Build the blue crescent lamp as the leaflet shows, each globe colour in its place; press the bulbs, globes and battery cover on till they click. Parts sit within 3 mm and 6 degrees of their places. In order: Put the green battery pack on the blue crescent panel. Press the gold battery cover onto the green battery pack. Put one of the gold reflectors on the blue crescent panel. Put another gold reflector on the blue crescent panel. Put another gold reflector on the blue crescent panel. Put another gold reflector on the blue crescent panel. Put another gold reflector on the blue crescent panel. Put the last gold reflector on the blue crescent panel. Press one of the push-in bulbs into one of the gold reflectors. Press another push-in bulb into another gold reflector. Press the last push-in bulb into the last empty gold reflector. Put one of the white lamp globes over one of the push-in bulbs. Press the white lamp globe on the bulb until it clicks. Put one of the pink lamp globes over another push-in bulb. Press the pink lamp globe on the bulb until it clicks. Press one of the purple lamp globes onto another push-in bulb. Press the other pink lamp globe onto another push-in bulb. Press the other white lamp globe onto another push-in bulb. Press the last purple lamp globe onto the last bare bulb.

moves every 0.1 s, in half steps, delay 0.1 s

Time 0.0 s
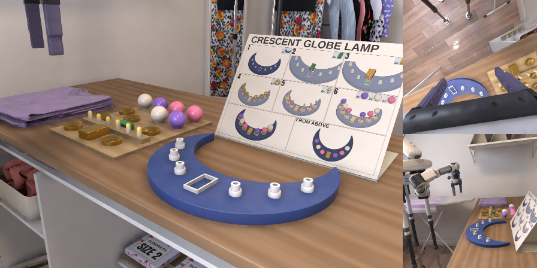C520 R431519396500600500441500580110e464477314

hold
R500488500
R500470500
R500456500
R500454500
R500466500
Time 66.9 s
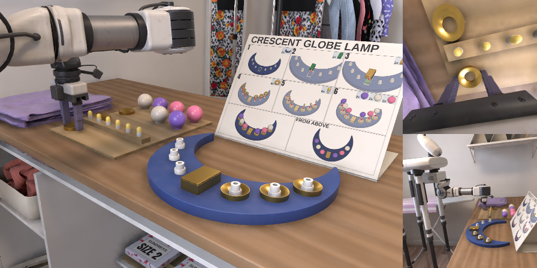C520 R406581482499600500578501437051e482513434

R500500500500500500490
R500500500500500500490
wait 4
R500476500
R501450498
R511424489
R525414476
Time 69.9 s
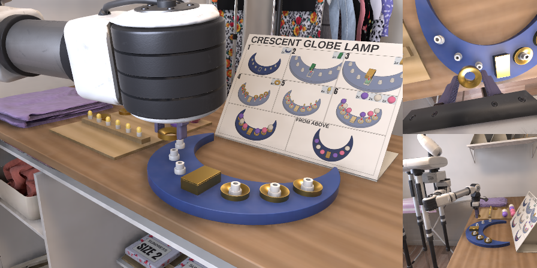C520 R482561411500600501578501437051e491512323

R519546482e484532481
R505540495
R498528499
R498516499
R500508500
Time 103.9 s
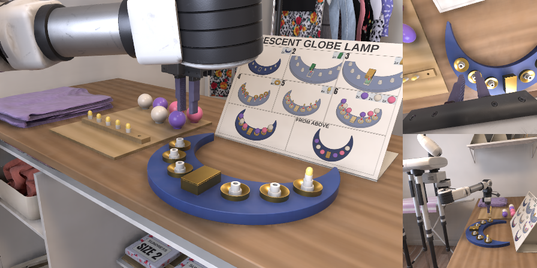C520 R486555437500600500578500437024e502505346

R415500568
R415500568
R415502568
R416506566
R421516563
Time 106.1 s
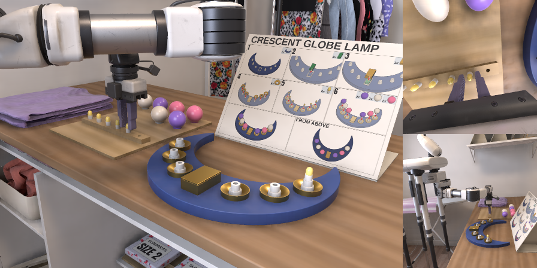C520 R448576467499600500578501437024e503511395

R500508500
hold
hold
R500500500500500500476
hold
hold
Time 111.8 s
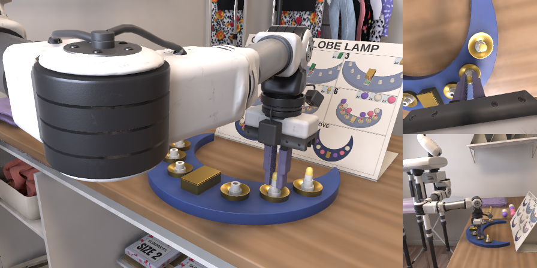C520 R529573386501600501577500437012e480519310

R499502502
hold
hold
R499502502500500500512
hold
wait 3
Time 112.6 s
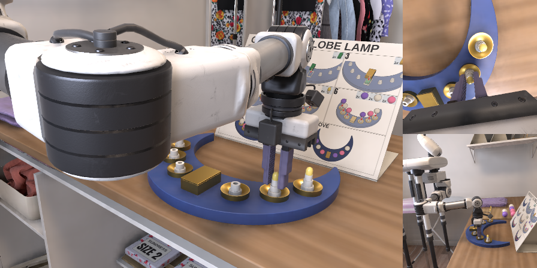C520 R529573386500600501577500437024e480519310

hold
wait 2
R500476500
R499448502
R492422508
R480414519
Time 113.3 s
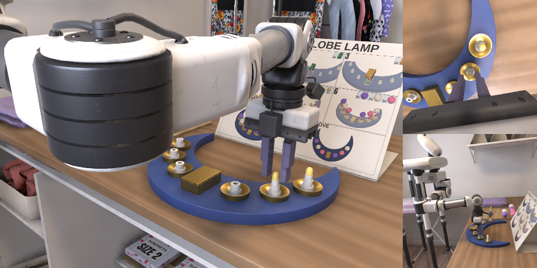C520 R529568386500600501577500437024e481516310

R457436544
R434468567
R423490579
R422498580
R420500580e535502545
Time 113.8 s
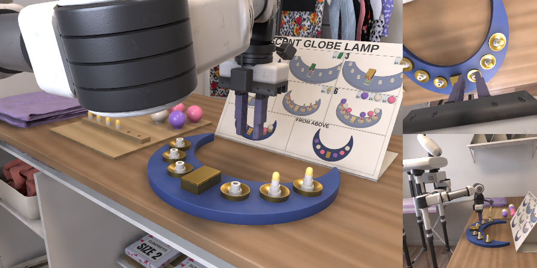C520 R516555399501600501578500437024e485508315

R420500580e538498552
R420500580e540494560
R420500580
R420500580
R420500580
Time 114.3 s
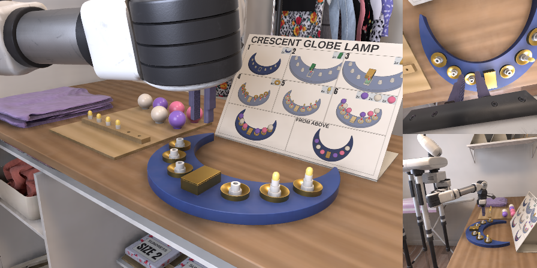C520 R494555420500600500578500437024e495506330

R420500580
R420500580
R420500580
R420500580
R420500580
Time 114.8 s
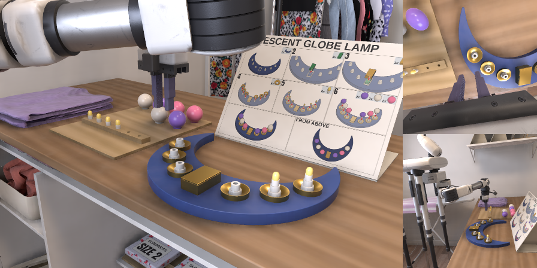C520 R473555441500600500578500437024e504502357

R420500580e504494615
R423502579e495500617
R423508579
R426518573
R432528567
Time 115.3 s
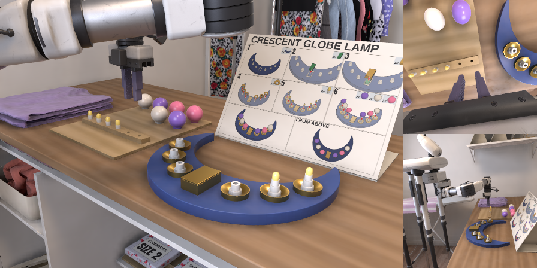C520 R451555462500600500578500437024e504500389

R450544548
R468554533
R483552516
R494542507
R499530502
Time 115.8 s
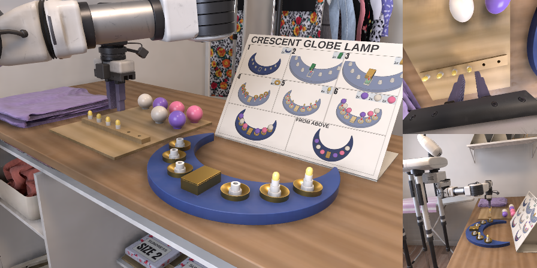C520 R439567474499600500578500437024e499504406

R500518500
hold
hold
hold
hold
hold
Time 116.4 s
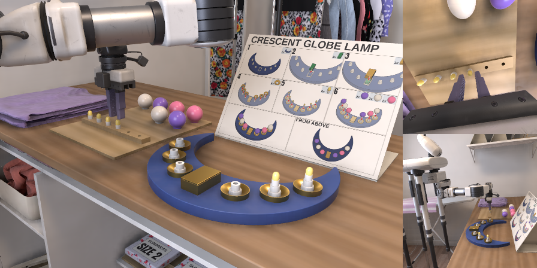C520 R439571474499600500578501437024e499506406

R500520500
R501536498
R501536498
R502526501
R500516500
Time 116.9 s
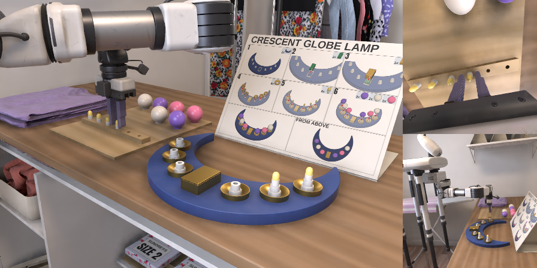C520 R439577474499600500578501437024e499509406

hold
R500502500
R500500500500500500476
hold
hold
hold
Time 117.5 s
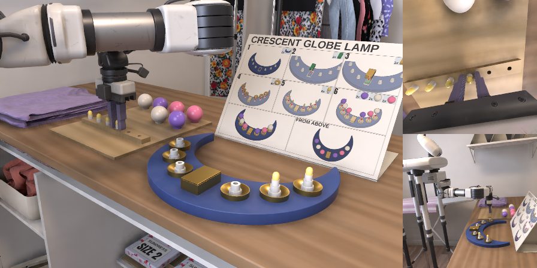C520 R439579474499600500577501437016e499510407

hold
hold
R500476500
R502448499
R509422490e505468483
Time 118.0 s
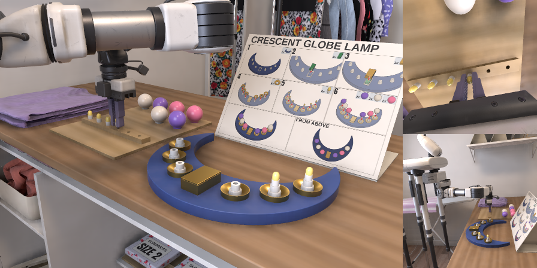C520 R439575474499600500578501437012e499509406

R519412474
R540426451499500502500
R558450433
R567472421
R569488415
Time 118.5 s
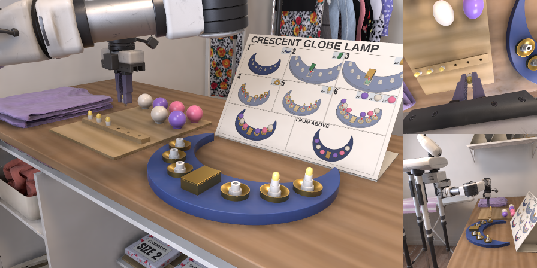C520 R449557462499600501578502437012e503500392

R569498413e507508382
R569500413e500514378
R571500414e490512377
R571500414e482512377
R569500413e473516385
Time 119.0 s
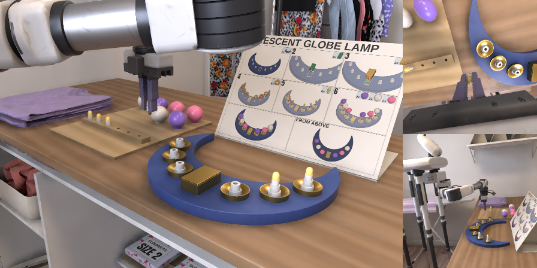C520 R468557439499600501578502437012e504502359

R569500413
R571500414
R571500414
R569500413
R569500413
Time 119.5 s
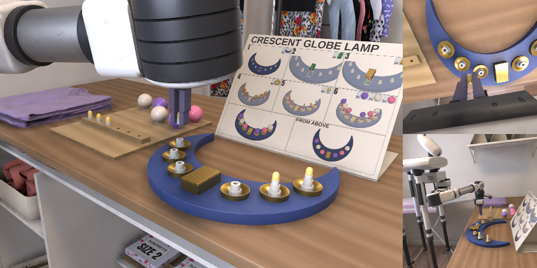C520 R487556416499600501578501437012e494506329

R571502416e446516423
R569504415501500498500e446518433
R566508418e449516443
R562516424e458516457
R549530441
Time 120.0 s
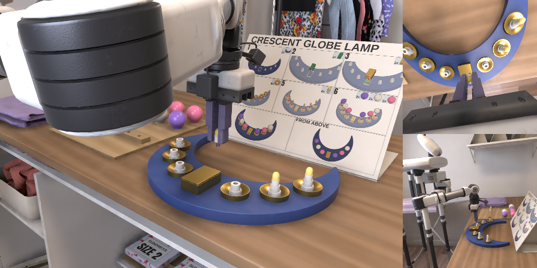C520 R505557394500600502578501437012e480510309

R534542458
R516544478
R504542493
R500530500
R499518502
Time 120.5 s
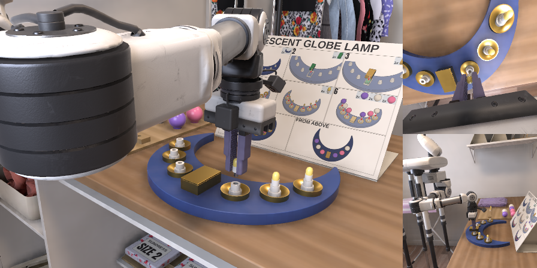C520 R512568387500600501578501437012e474516304

R500508500
hold
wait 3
R500502500
R500506500
R500510500
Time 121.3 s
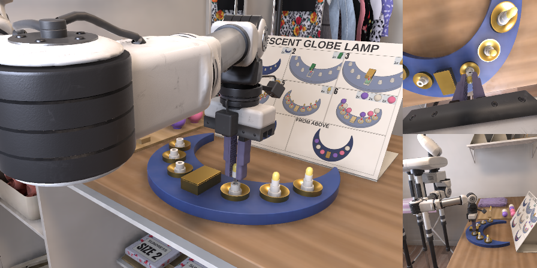C520 R512570387500600501577501437012e474517304

R500514500
R500516500
R500518500
R500516500
R500518500
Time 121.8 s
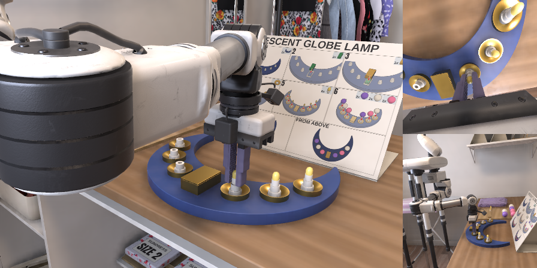C520 R512573387500600502577501437012e474518304

hold
R500516500
R500510500
R500504500
hold
R500502500
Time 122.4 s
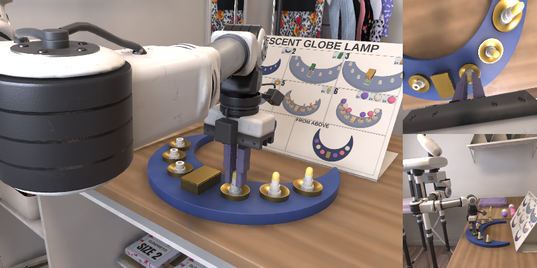C520 R512573387500600502577501437012e474518304

hold
hold
R500502500498500499512
hold
R500502500500500500500
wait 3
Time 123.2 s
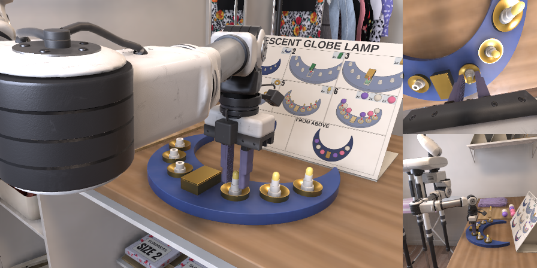C520 R512573387500600501577501437024e474518304

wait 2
R500476500
R497450503
R487432517
R472430534
R453450558e535480532
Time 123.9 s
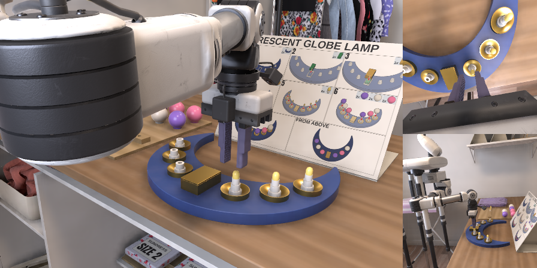C520 R510562389501600501577500437024e475513305

R438476574e544490545
R432492583
R431496585
R429498584
R429502584
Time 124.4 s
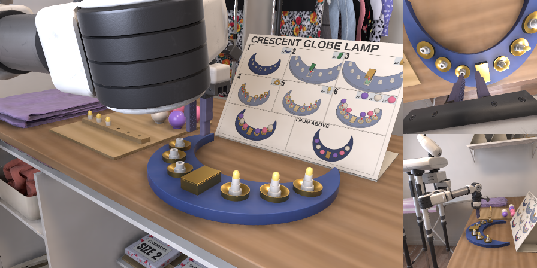C520 R493557409501600501578500437024e487508317

R430502583
R430500583
R429500584
R429500584
R431500585e531492614
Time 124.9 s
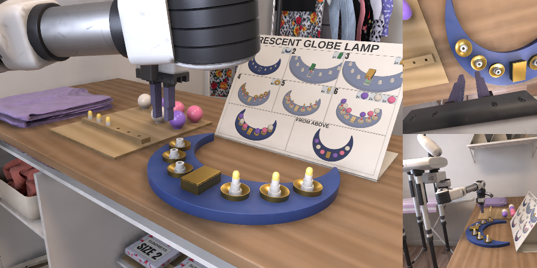C520 R474557431500600500578500437024e500504342

R430500583e524498618
R430500583499500502500e515494622
R430500583e504488623
R430500583e497494619
R429500584
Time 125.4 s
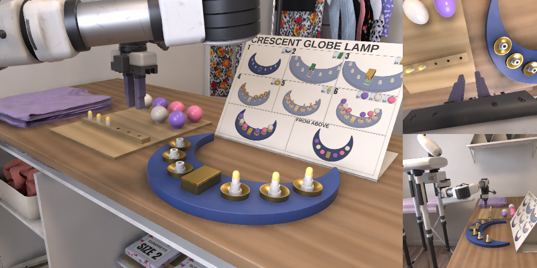C520 R455557453499600500578500437024e505501375

R430502583
R430504583
R435510580
R441518571
R455532552
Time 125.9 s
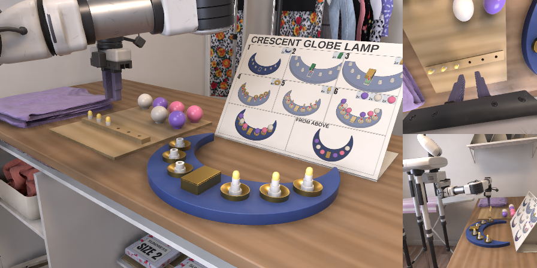C520 R436559474499600499578501437024e499500406

R470544535
R487548517
R496542505
R500528500
R501516498
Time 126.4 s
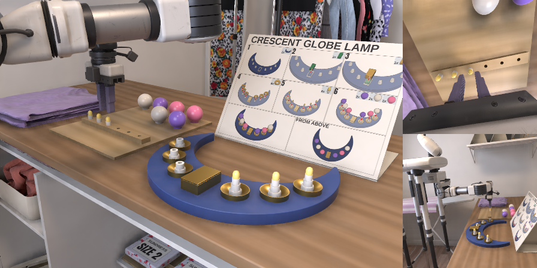C520 R431570481498600500577501437024e494505417

R500508500
hold
R500500500
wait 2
R500518500
R500536500
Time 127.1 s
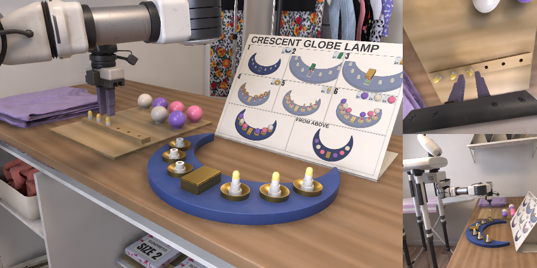C520 R431571481498600500577501437024e494506416

R500538500
R502526501
R501514498
R500506500
R500502500
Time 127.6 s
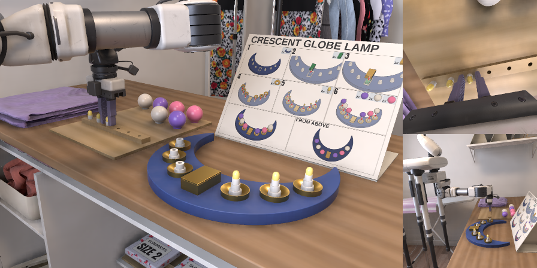C520 R431578481498600500577501437024e494509417

hold
R500500500500500500476
R500500500
hold
hold
hold
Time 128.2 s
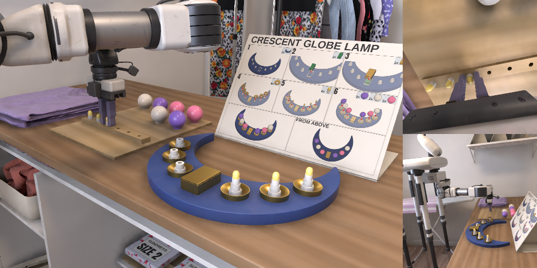C520 R431579481498600500577501437013e494510417

hold
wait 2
R500476500
R501448498
R508420488e507466483
R520410472
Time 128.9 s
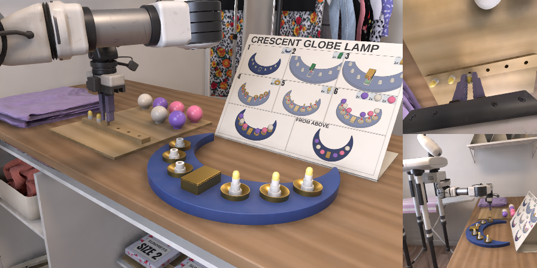C520 R431573481498600500577501437012e495507416

R541426449
R555452426
R563474413
R566490410
R566498408e525512378
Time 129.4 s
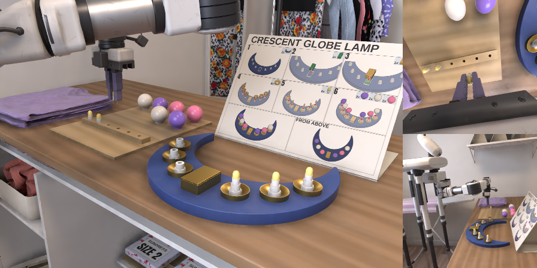C520 R442557466499600501578501437012e502499397

R569500407
R568500409
R566500408
R566502408
R566502408e474516367
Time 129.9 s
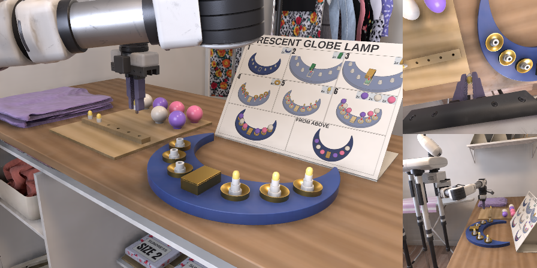C520 R460557441499600501578501437012e505502362

R568500409e464518374
R566502410e456520380
R563508413e450520393
R559516419e448524403
R546530436501500498500
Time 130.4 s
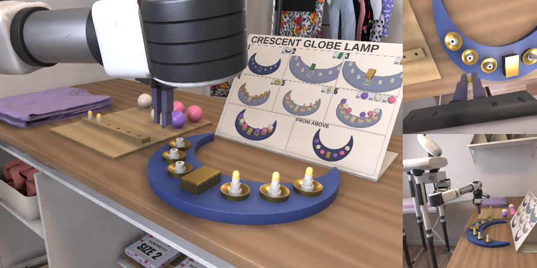C520 R478557418499600501578501437012e495507329

R533542455
R516544478
R506542491
R501530498
R500518500
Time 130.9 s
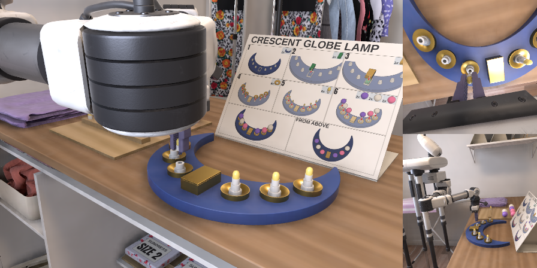C520 R486567407500600501578501437012e487514317

R499508502
hold
R500500500
hold
hold
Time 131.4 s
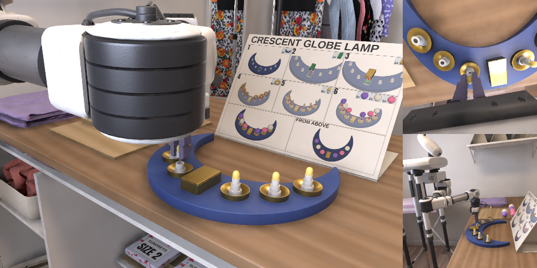C520 R486570408500600501577501437012e487515317

hold
R500502500
R500506500
R501510498
R501514498
R498516499
R498518499498500499500
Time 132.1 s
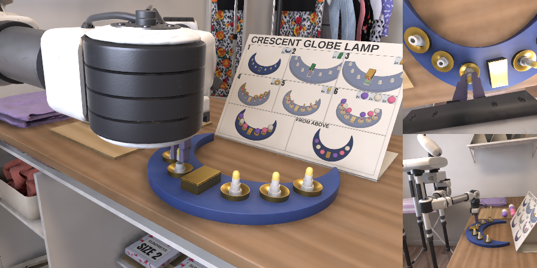C520 R486572407500600501578501437012e486516317

R500514500
R500516500
R501516498
hold
R500510500
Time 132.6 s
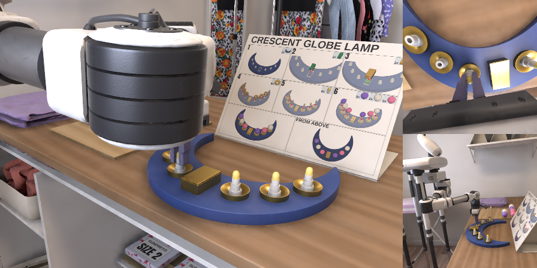C520 R486573408501600501578500437012e487516317

R500504500
hold
hold
R500500500
hold
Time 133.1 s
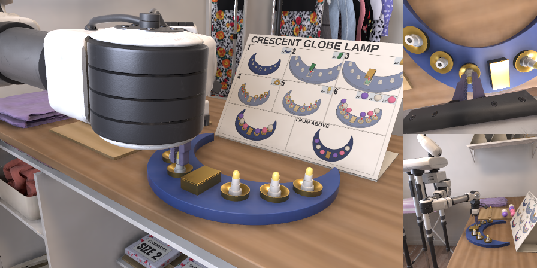C520 R486573408500600501578500437012e487516317

hold
hold
R500500500500500500512
hold
hold
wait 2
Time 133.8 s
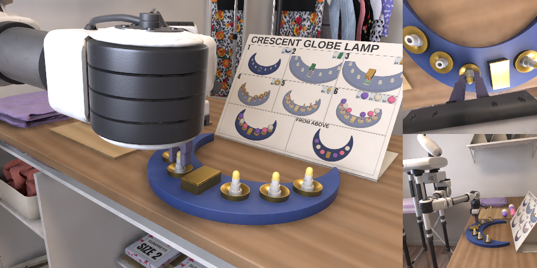C520 R486573408500600501578500437024e487516317

hold
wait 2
R500478500
R497454503
R487436517
R471436538
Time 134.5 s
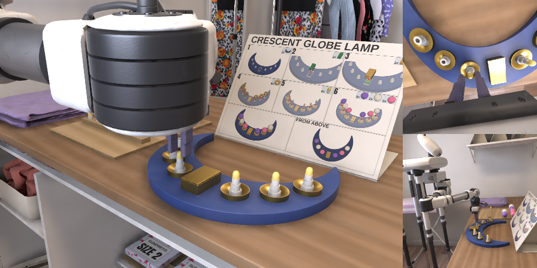C520 R485567408500600500577500437024e487513317

R454454562
R442478577
R436494584
R433498586
R433500586
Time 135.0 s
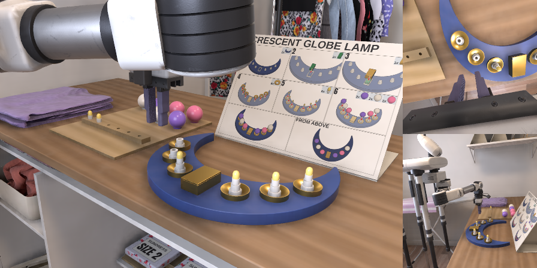C520 R471558426500600500578500437024e499505337

R433500586e531496624
R435500586
R435502586
R433502586
R433500586
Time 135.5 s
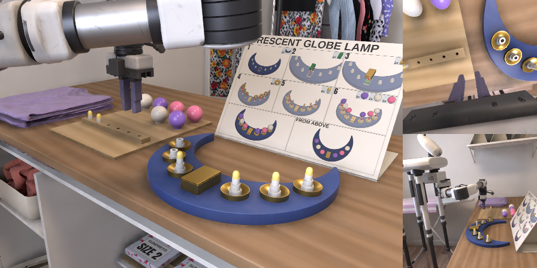C520 R453559448500600500578500437024e505502372

R435500586
R436500584502502501500
R434500584
R434502584502500501500
R439510581
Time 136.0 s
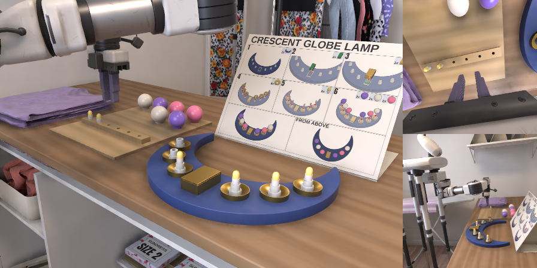C520 R435559471499600500577500436024e500500404

R445518574
R455528560e463520567
R465538544e472528548
R481542526
R493538511
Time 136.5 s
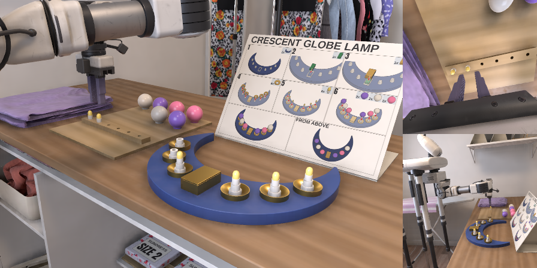C520 R423566487499600500577501436024e489503424

R499528502
R500518500
R500508500
hold
hold
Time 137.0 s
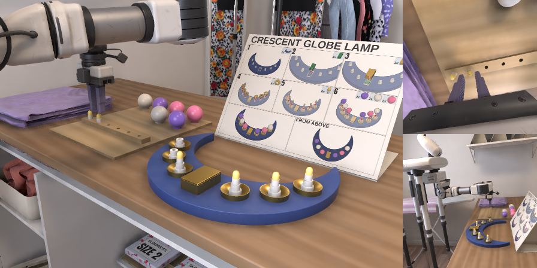C520 R422571488499600500577501436024e488507426

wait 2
R500518500
R500536500
R500538500
R502526501
R501514498
